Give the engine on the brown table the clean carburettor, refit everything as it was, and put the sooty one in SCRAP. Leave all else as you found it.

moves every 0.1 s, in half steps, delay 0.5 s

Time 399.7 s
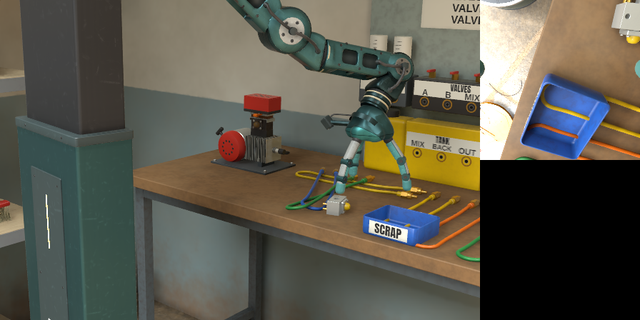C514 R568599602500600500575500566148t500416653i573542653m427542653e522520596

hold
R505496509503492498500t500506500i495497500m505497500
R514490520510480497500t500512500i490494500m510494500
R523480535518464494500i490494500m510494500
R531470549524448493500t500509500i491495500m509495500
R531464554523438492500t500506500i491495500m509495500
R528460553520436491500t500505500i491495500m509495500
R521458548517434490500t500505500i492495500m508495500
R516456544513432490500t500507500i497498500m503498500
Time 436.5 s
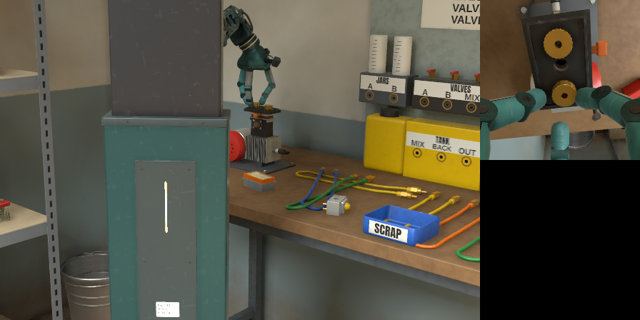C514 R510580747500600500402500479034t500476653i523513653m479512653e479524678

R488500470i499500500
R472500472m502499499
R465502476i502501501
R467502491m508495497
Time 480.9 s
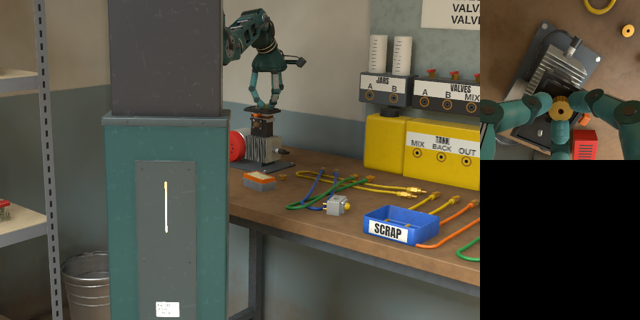C514 R520580735500600500436500423018t500483652i516509652m486508653e483534662

R501498502497614499500t500501500
R501498502498608501500t500500501m498501500
R500498500500570500500t500499501i500500501
R500500500499526498500t500498501
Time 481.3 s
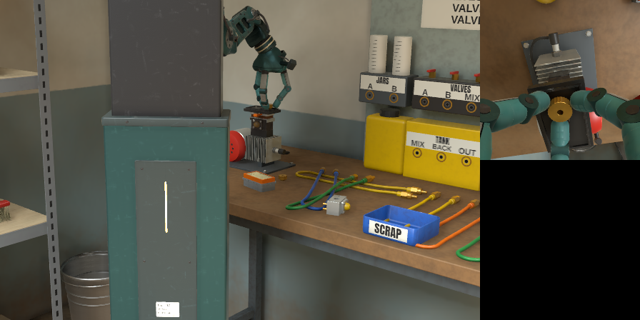C514 R520580735499600500400499494024t500480651i518510652m483510653e483529670

hold
hold
hold
Ri501500500
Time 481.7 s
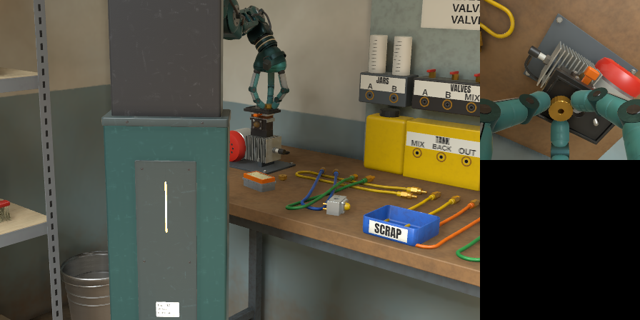C514 R520580735500600500425499567024t500480652i518510652m483510652e487517684

Rt500503500i497498500m502499500
Rt500505500i495497500m504498500
hold
Rt500505500i500500499m504498500
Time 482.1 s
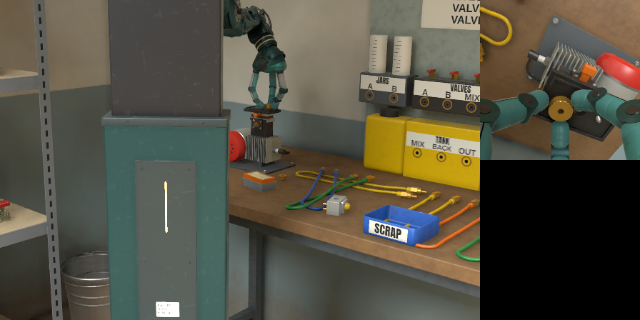C514 R520580735500600500428500570026t500479652i518511653m482511652e487514686

Rt500500499m504498500
Rt500503498i494497497m504498498
Rt500508496i487492495m509495495
Rt500510495i484491493m511494493
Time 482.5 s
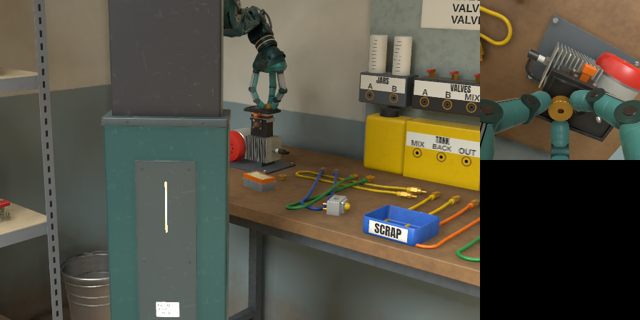C514 R520580735500600500428500570021t500482653i517510653m484509652e487514686

R500500500500492500500t500510496
R500500500501454502500i486492493
R500500500501412502500
R500500500502390499500m511494494
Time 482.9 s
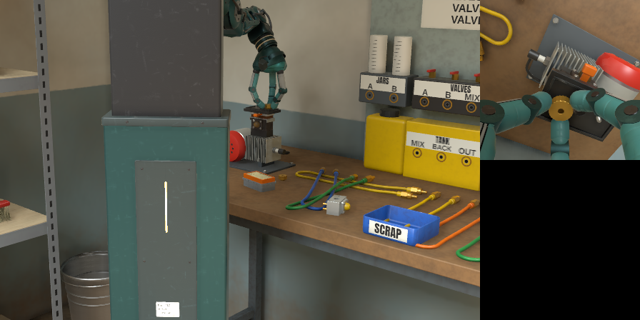C514 R520580735500600500428500570019t500482652i517510652m486508653e487514686

R500500500502386499500t500511495i484490491m513493493
R500500500502384499500t500512495i482490491m515492492
R500500500502384499500t500512494i482489490m516491491
R500500500502386499500
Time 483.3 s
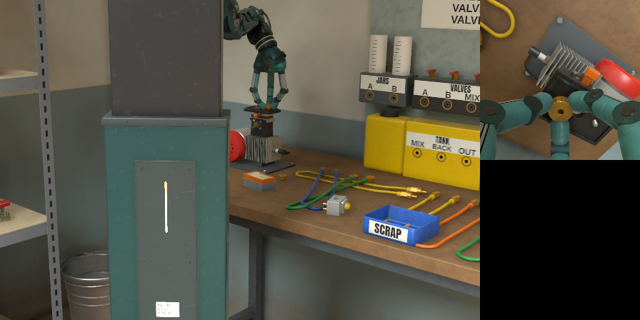C514 R520580735499600500415499552017t500483652i516509653m486508652e486517683

R500500500502394499500
R502494499502432499500
R502490499502474499500
hold
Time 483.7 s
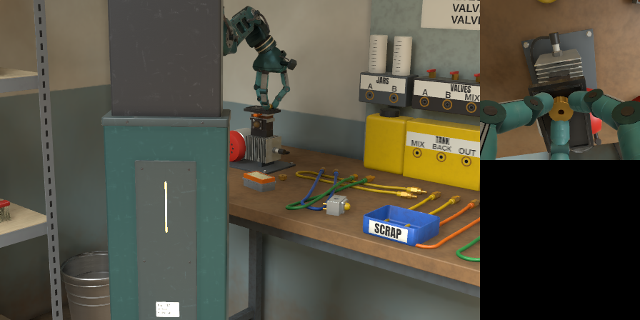C514 R520580735499600500404499472017t500484652i515509653m486508652e483529670

R500492500500500500500
hold
hold
R502496499t500506498i491495496m509495496
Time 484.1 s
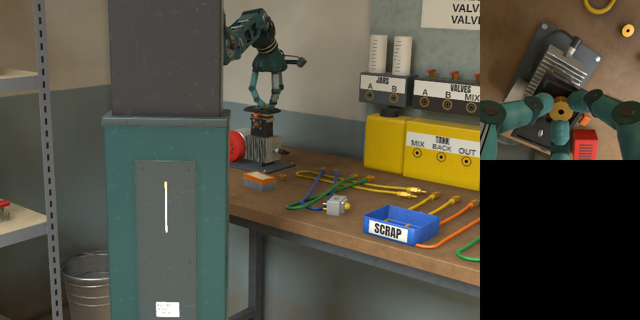C514 R520580735500600500437500422017t500484652i515509653m486508652e484534662

R502500499500508500500t500499500i499500500m501500500
R500500500500546500500i501500500m499500500
R499500498500588500500t500498500i501501500m499501500
R500502500500610500500t500498499i502501499m499501499
